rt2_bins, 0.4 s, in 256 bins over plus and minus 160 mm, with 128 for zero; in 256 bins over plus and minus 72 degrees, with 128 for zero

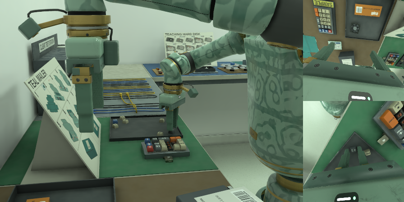R 389 -150 32, 1 1 -100, 53 85 1, 25. L 575 385 257, 0 0 -100, 0 -100 0, 110. Base. Camera 495 866 408, -3 -96 -27, -100 3 0

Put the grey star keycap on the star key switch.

0 128 128 118 128 128 128 197 128 128 128 128 128 128 0 128 128 128
